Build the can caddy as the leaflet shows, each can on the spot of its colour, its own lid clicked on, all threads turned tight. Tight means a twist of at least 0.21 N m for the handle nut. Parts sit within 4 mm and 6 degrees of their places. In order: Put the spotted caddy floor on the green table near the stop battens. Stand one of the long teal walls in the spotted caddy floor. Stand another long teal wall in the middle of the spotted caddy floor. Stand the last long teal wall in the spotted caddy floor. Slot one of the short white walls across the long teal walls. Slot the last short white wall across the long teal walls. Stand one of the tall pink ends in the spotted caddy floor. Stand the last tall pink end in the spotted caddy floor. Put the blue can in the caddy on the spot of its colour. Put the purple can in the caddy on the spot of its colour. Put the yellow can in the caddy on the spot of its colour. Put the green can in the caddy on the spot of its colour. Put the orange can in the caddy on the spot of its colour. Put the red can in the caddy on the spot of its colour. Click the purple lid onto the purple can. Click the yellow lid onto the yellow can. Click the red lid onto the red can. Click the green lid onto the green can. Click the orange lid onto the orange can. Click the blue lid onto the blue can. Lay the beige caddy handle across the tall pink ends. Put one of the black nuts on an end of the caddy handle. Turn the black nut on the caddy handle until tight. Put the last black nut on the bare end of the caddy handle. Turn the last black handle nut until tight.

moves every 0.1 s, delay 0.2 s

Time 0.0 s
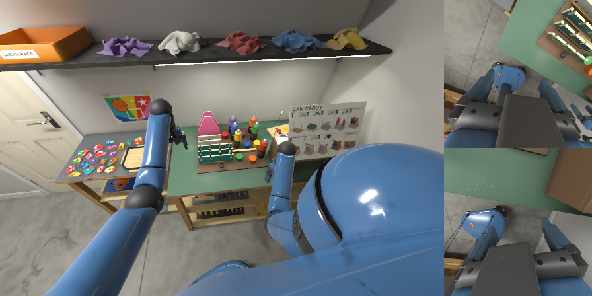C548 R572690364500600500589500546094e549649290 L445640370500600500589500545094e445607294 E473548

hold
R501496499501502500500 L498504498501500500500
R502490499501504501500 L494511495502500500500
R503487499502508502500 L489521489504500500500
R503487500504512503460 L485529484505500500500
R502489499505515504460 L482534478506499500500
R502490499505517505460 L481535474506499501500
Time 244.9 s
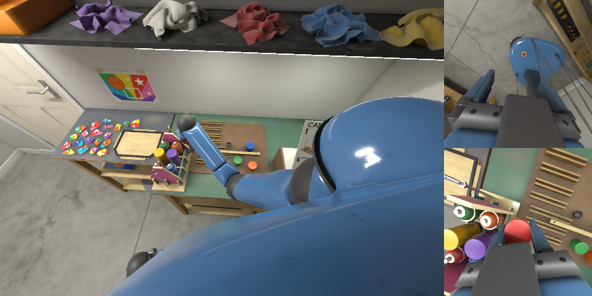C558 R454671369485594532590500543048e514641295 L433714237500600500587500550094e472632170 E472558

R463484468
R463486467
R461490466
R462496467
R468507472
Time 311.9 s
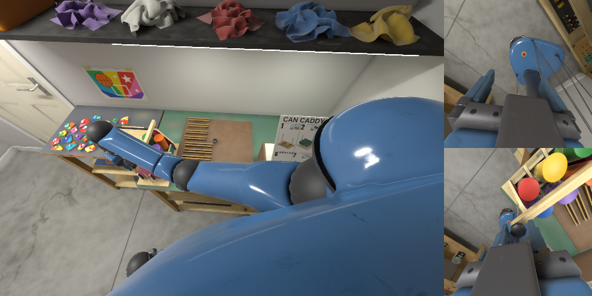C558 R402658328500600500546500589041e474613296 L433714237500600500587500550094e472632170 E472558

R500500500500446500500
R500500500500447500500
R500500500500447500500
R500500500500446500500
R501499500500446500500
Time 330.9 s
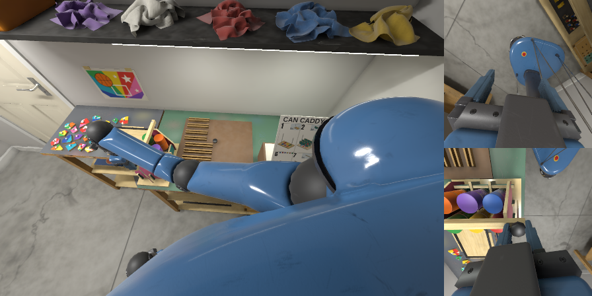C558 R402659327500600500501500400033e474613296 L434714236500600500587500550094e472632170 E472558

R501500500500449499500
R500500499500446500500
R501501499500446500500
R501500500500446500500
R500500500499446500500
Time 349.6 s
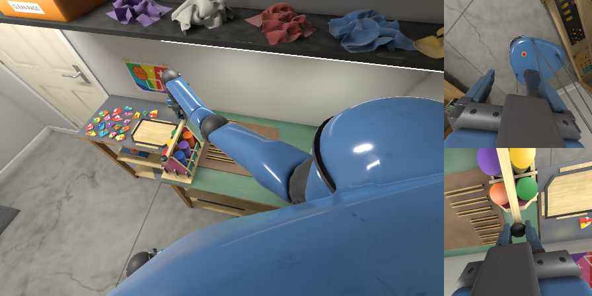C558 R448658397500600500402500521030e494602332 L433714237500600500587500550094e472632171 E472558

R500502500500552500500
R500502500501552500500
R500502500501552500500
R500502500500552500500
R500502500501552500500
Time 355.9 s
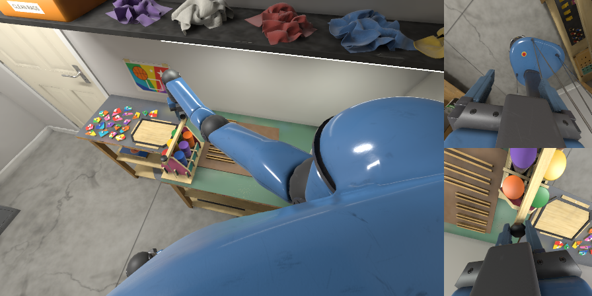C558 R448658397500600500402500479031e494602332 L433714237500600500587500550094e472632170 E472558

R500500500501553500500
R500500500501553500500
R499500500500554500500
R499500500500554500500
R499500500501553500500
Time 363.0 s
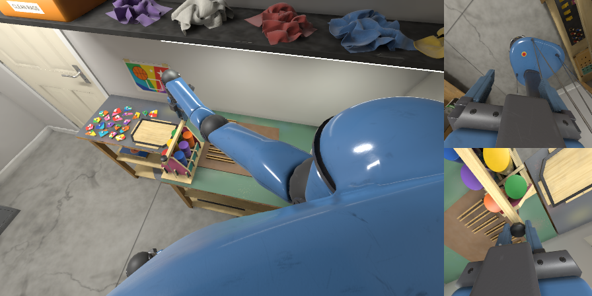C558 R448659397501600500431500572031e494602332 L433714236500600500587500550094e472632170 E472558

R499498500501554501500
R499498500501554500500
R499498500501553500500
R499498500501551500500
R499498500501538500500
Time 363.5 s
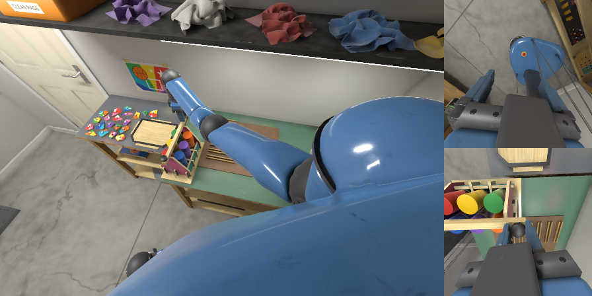C558 R448659396501600500516500599031e494601332 L433714236500600500587500550094e472632170 E472558

R499498500501524500500
R499498500501519500500
R499498500502518500500
R499498501502517500500
R499498500501520500500
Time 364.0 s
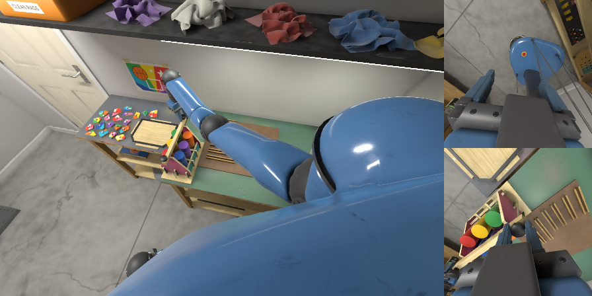C558 R448659396500600500571500570031e494602331 L433714236500600500587500550094e472632170 E472558

R499498500501533500500
R499498501501546500500
R499498501501552500500
R500498501501553499500
R500498501501553499500
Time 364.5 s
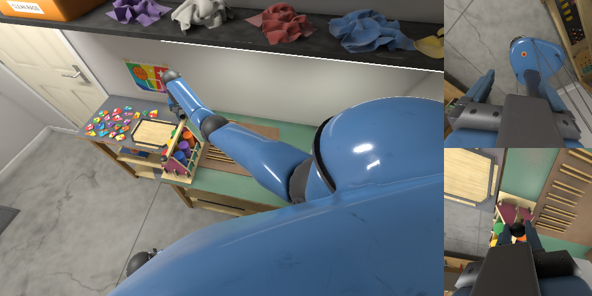C558 R448659396500600500599500517031e494602332 L433714236500600500587500550094e472632170 E472558

R500498500501554499500
R500498500501554500500
R500498500500553500500
R500498500500553500500
R500498500501553500500
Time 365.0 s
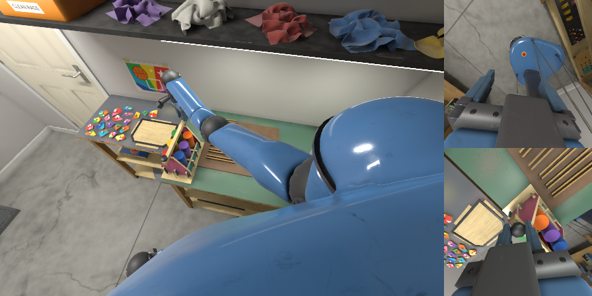C558 R448659396500600500565500424031e494602331 L434714236500600500587500550094e472632170 E472558

R500498500501553500500
R500498500500553500510
R500498500501554500500
R500498500501546500500
R500498499500508500500
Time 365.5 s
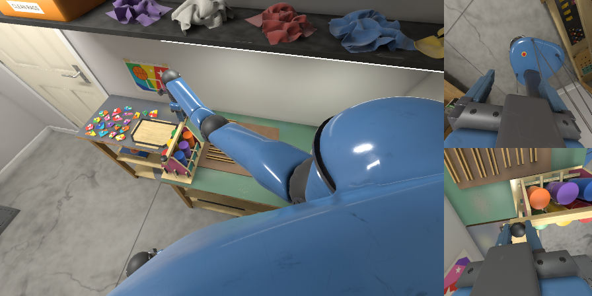C558 R448659397500600500460500409035e494602331 L433714236500600500587500550094e472632170 E472558

R501500499500467499500
R501501500500450499500
R500501500499447500500
R500500500499447500500
R500500500500447500500
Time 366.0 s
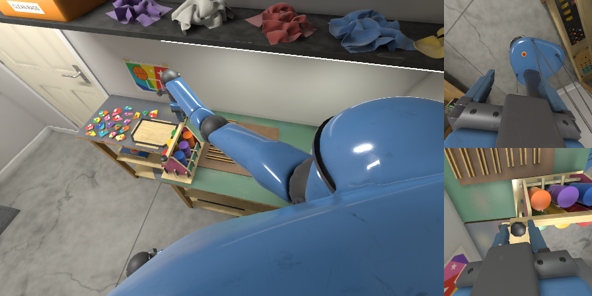C558 R448658397500600500507500400041e494602332 L433714236500600500587500550094e472632170 E472558

R500500500500446500500
R500499499500447500500
R500499499500447500500
R501500500500447500500
R500500500500447499500
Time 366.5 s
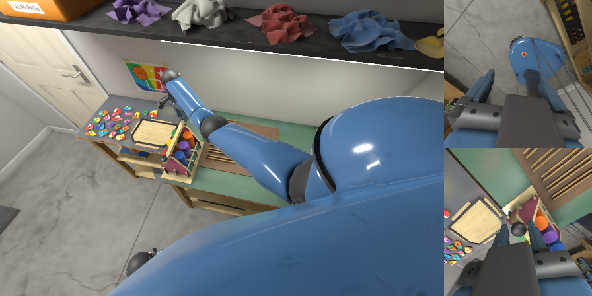C558 R448658397500600501589500454041e494602331 L433714237500600500587500550094e472632170 E472558

R500500500499447499500
R500499500499446500500
R501500500500446500500
R500500500500447500500
R500500500500447500500
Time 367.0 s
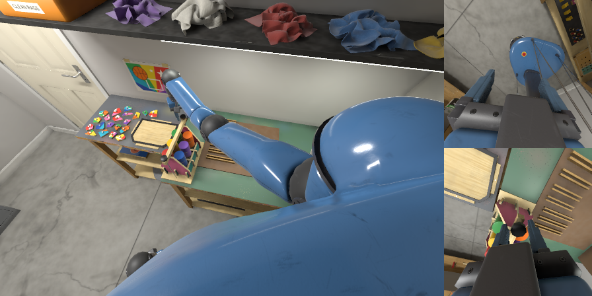C558 R448658397500600500590500544041e494602332 L434714237500600500587500550094e472632170 E472558

R500499500500447500500
R500500499500447499500
R500500499500447499500
R500500500500447500500
R500499500499447500500
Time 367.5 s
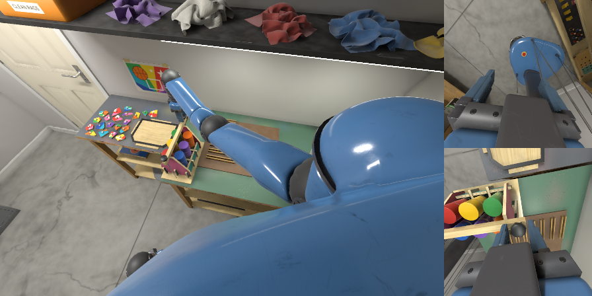C558 R448658397500600501509499600041e494602331 L433714237500600500587500550094e472632170 E472558

R501499500499447500500
R500500500500447500500
R500500500500446500500
R500499500500446500500
R500499500500447500485
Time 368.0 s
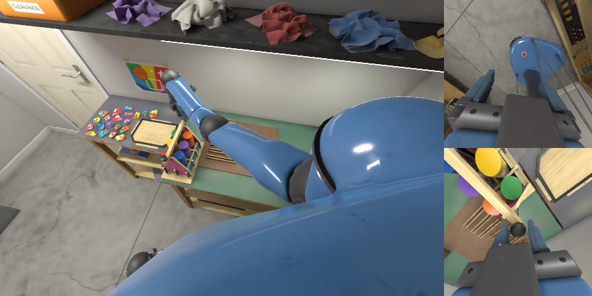C558 R448658397500600500420500559041e494602332 L433714236500600500587500550094e472632170 E472558

R500500500500447500500
R500500500500450500500
R500500500500470500500
R500500500500490500500
hold
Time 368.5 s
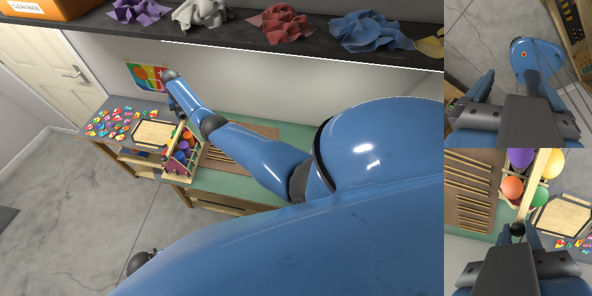C558 R448658397500600500406500466031e494602332 L433714237500600500587500550094e472632170 E472558

R500500500500500500494
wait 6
R500501499500523500500
R500501499500546500500
R500501499500553500500
R500501499501553500500
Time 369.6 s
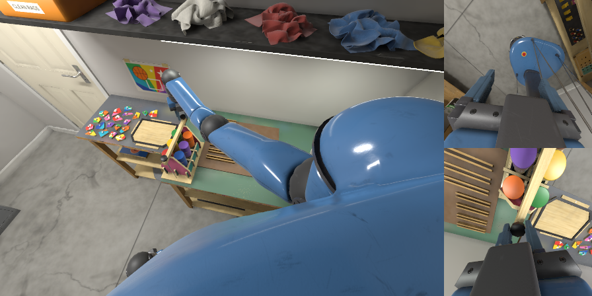C558 R448658397500600500401500489031e494602332 L433714237500600500587500550094e472632170 E472558

R500500500501553500500
R499500500500553500500
R499500500500554501500
R499500500501554501500
R499500500501553500500
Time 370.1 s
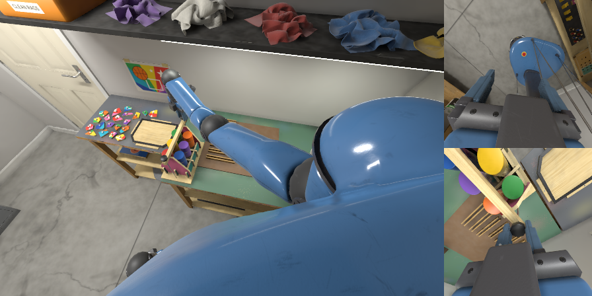C558 R448658397501600500431500572031e494601332 L433714237500600500587500550094e472632170 E472558

R499500500501553500500
R499500500501554500500
R499500500501553500500
R499500500501553500500
R499500500501554500500
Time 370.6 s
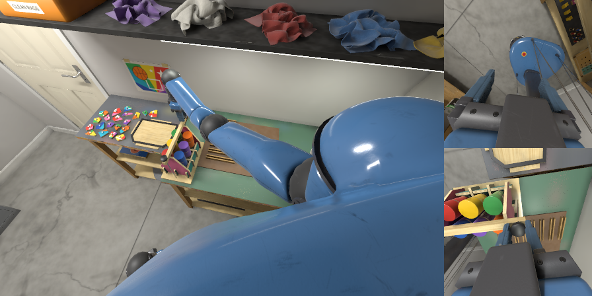C558 R448658397501600500527500596031e494601332 L433714237500600500587500550094e472632170 E472558

R499500500501554500500
R499500500502553500500
R500500500501553500500
R500500500501553500500
R500500500500553500500
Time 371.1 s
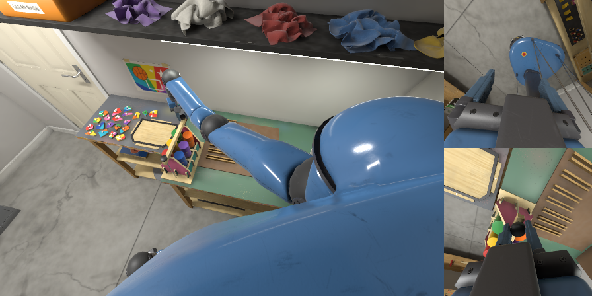C558 R448658396500600500599500517031e494602331 L433714237500600500587500550094e472632170 E472558

R500500500500553500500
R500500500500554500500
R500500500500554500500
R500500500500553500500
R500500500500553500500
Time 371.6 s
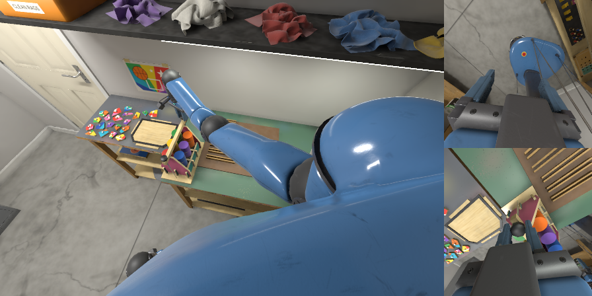C558 R448658397500600500573500432031e494602332 L433714237500600500587500550094e472632170 E472558

R500500500500553500500
R500500500501553500510
R500500500501554500500
R500500500500546500500
R500500500500508500500
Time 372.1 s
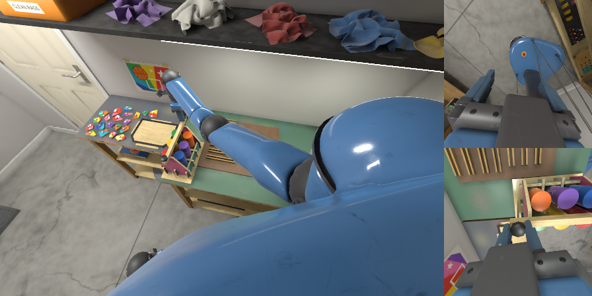C558 R448659397500600500469500405031e494602332 L433714236500600500587500550094e472632170 E472558

R500500500500467500500
R500499500500450500500
R500499500500447500500
R500500500500447500500
R500500499500447500500
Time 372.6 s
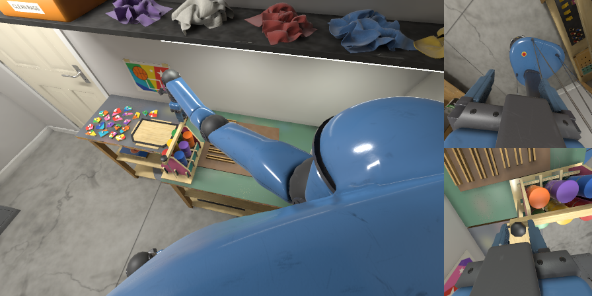C558 R448658397500600500486500401041e494602332 L433714237500600500587500550094e472632170 E472558

R500500499500446500500
R500500500500446499500
R501500500500447499500
R500499500499447500500
R500500500499447500500
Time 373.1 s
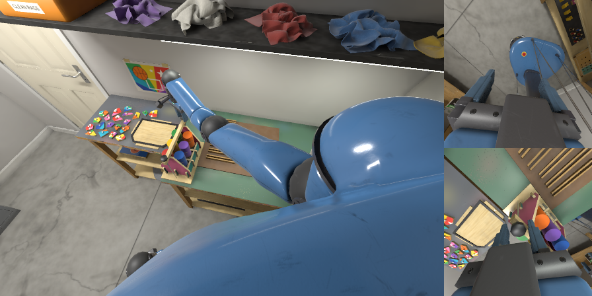C558 R448659397500600501578500437041e494602331 L433714237500600500587500550094e472632170 E472558

R500499500500447500500
R500500500500447500500
R500500500500446500500
R501499500500447500500
R501499500500447499500
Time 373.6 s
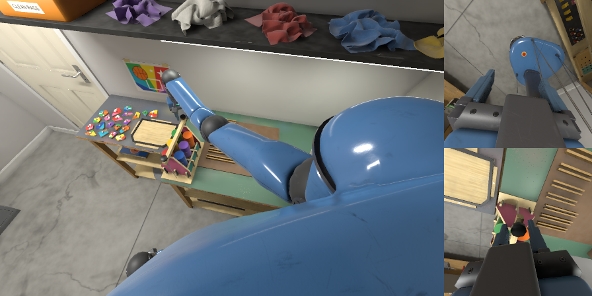C558 R448659397500600500594500534041e494602332 L433714236500600500587500550094e472632170 E472558

R500500500500446499500
R499500499500447500500
R500500499499447500500
R501500500499447500500
R500499500500447500500
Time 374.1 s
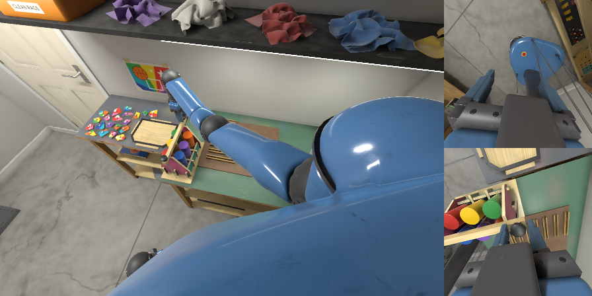C558 R448658397500600501520499598041e494602331 L433714237500600500587500550094e472632170 E472558

R500499500500447500500
R500500500500447500500
R500500500500446500500
R500500500500446500500
R500500500500447500485
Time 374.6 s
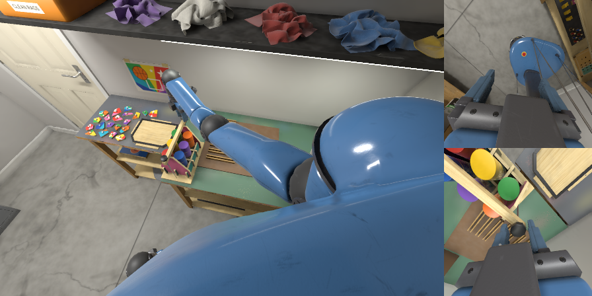C558 R448658397500600500426500568041e494602332 L433714237500600500587500550094e472632170 E472558

R500499500500447500500
R500499500500450500500
R500500500500470500500
R500500500500490500500
hold
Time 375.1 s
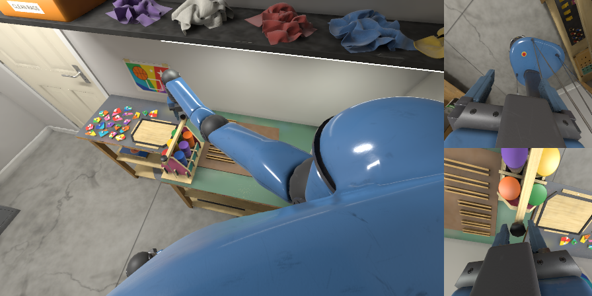C558 R448658397500600500404500473037e494602332 L433714237500600500587500550094e472632170 E472558

hold
R500500499500500500494
hold
hold
R500500499500523500500
R500500499500546500500
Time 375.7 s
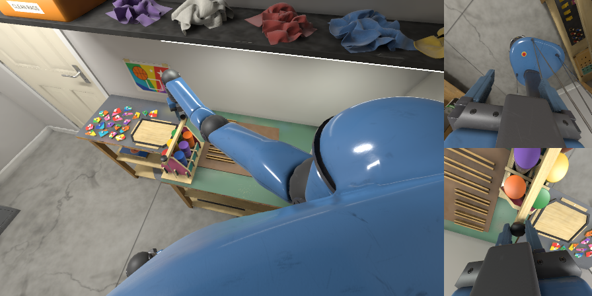C558 R448658397500600500406500465031e494602331 L433714236500600500587500550094e472632170 E472558

R500500499500553500500
R500500499500553500500
R500500500501553500500
R500500500501554500500
R499500500501554500500
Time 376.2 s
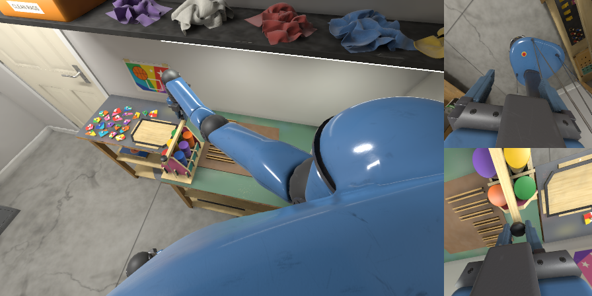C558 R448658397500600500412500548031e494602332 L433714236500600500587500550094e472632170 E472558

R499500500501553500500
R499500500501553500500
R499500500501554501500
R499500500501553501500
R499500500501553500500
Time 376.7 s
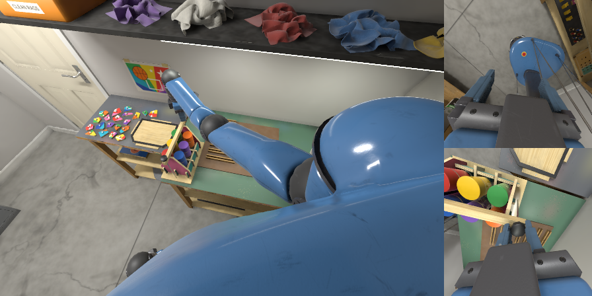C558 R448659397501600500485500599031e494601332 L433714237500600500587500550094e472632170 E472558

R499500500501554500500
R499500500501553500500
R499500500501553500500
R500500500501554500500
R500499500501553500500
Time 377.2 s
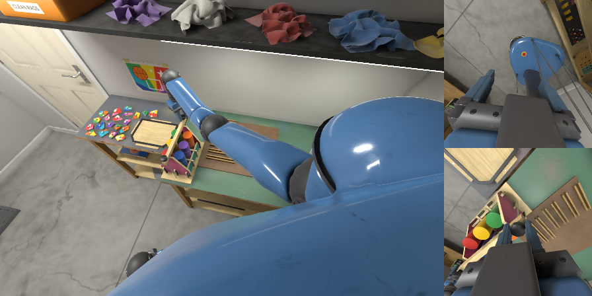C558 R448659396500600500583500555031e494602332 L433714237500600500587500550094e472632170 E472558

R500499500501553499500
R500499500501554499500
R500499500501554500500
R500499500500554500500
R500499500500552500500
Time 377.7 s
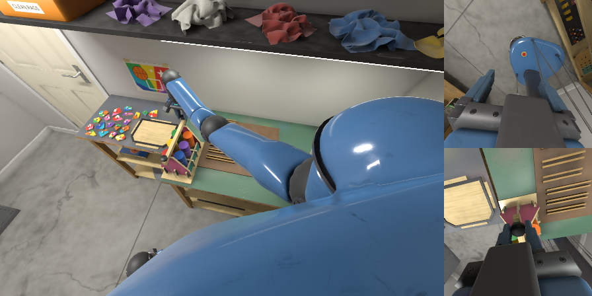C558 R448659397500600500590500457031e494602331 L433714236500600500587500550094e472632170 E472558

R500499500500539500500
R500500500500494500500
hold
hold
hold
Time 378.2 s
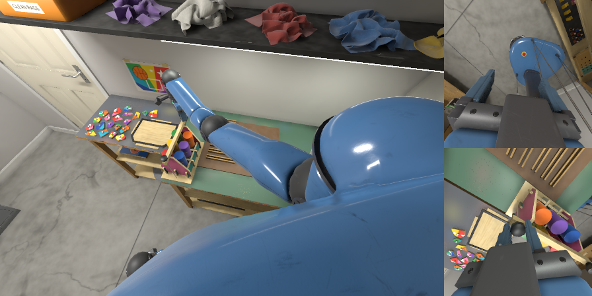C558 R448659397500600500559500419031e494602332 L433714237500600500587500550094e472632170 E472558

hold
R500500500500506500490
R500500500500513500500
R500500500500517500500
R500500500500517500500
R500500500500512500500
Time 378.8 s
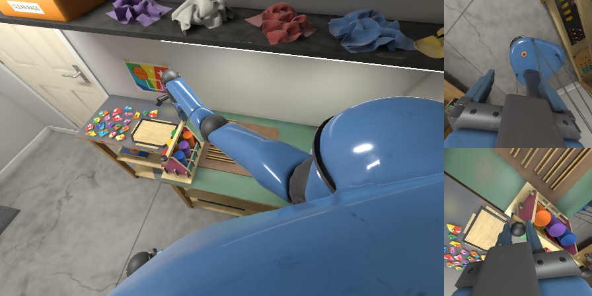C558 R448659397500600500557500418031e494602332 L433714237500600500587500550094e472632170 E472558

hold
hold
R500500500500502500510
hold
hold
hold
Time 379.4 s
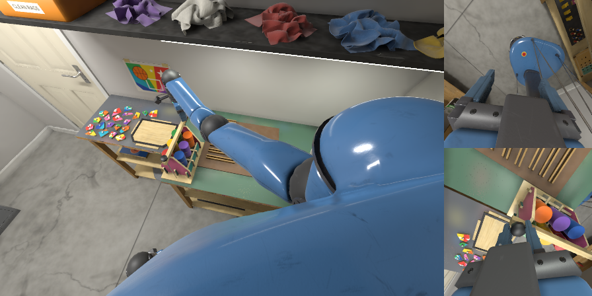C558 R448659397500600500543500410030e494602332 L433714237500600500587500550094e472632170 E472558

hold
hold
R500498499
R501490499
R501483499
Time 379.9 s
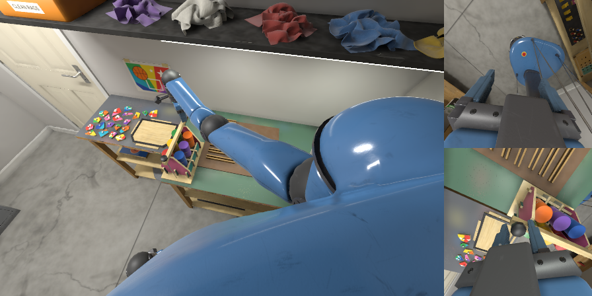C558 R448659397500600500542500409040e494602331 L434714236500600500587500550094e472632170 E472558

R505481494
R511485487501499501500
R518497478503496502500
R524509471504494503500
R527516467505491503500
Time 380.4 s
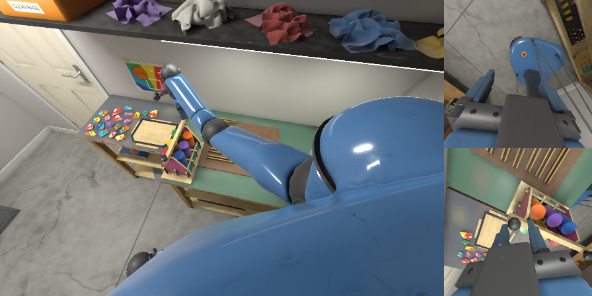C558 R450651394500600501543501410040e496607329 L434714236500600500587500550094e472632170 E472558

R527518466507488504500
R526519468508486504500
R525518469509485503540
R524517470509485503540
R523517470508485502540
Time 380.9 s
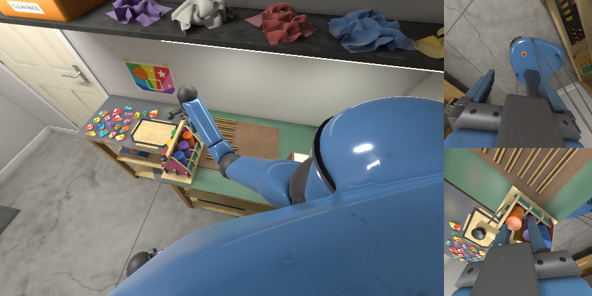C558 R464659376491599513559515420040e511633309 L433714237500600500587500550094e472632170 E472558

R524518470508484500540
R526519468507484499540
R527519466505484498538
R528519465504484497500
R529520465503484496500
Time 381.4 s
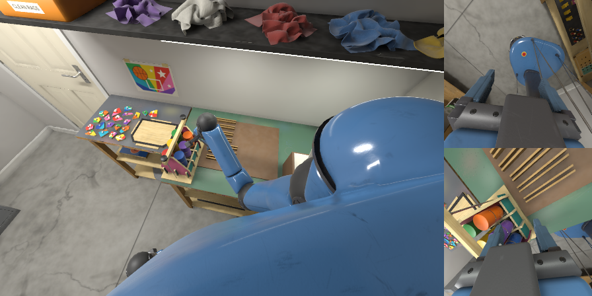C558 R477668359483595525579528445070e528647285 L433714237500600500587500550094e472632170 E472558

R529520465503483495500
R528520465503483495500
R528520464503484495500
R529520464503484495500
R529519465502484494500
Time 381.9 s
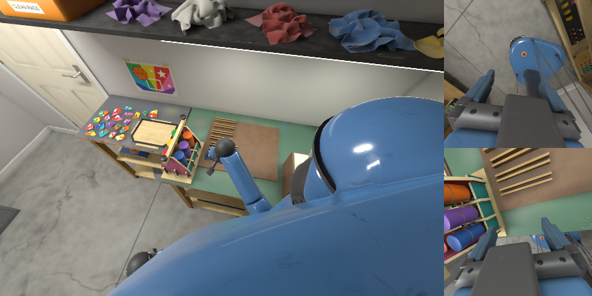C558 R493679339482595526594524475094e544650261 L433714237500600500587500550094e472632170 E472558

R528519465499484493500
R527518466497484493500
R526518467496485492500
R526518467495486492500
R526518467494486492500
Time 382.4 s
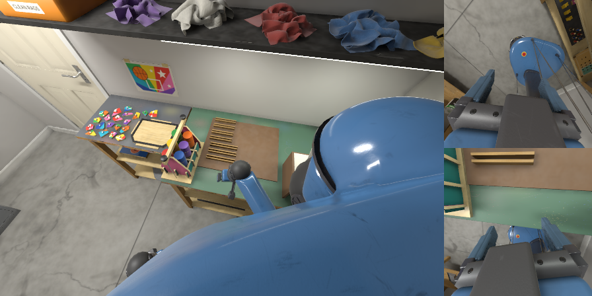C558 R509690319485597521599514507094e557644238 L433714237500600500587500550094e472632170 E472558

R527518467494485493500
R528519465493486493500
R528521464492488494500
R525524468494491495500
R520526474496495497500
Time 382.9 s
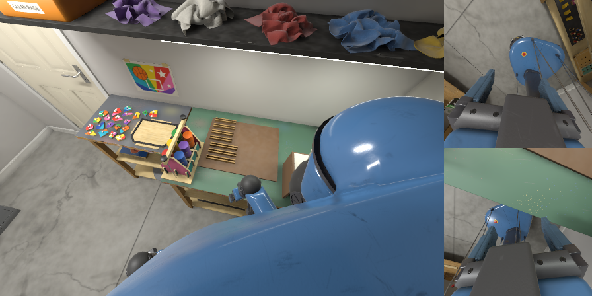C558 R524700300495600507594502533094e561637224 L433714237500600500587500550094e472632170 E472558

R513523484498497499500
R506518493499499499500
R502510498
hold
hold
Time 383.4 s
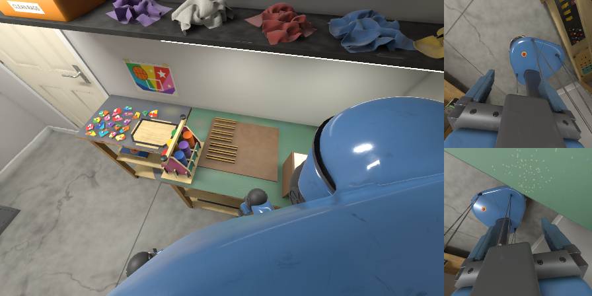C558 R533713288500600500591500542094e559632216 L433714237500600500587500550094e472632171 E472558

hold
hold
R500500500
hold
hold
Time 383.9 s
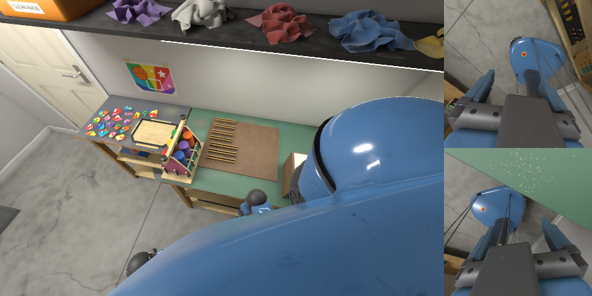C558 R533714288500600500591500542094e559633216 L433714237500600500587500550094e472632170 E472558

hold
hold
hold
hold
hold
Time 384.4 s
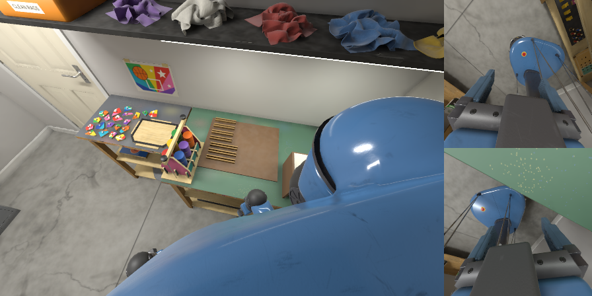C558 R533714288500600500591500542094e558633216 L433714237500600500587500550094e472632170 E472558

hold
hold
hold
hold
hold
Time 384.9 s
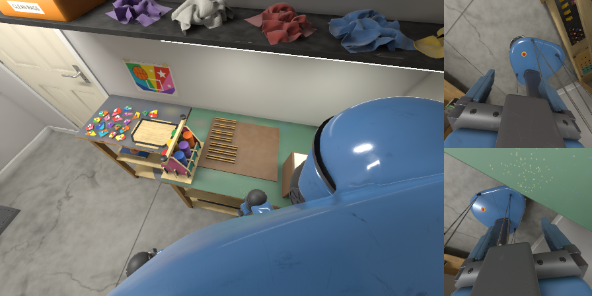C558 R533714288500600500591500542094e558633216 L433714237500600500587500550094e472632170 E472558

done
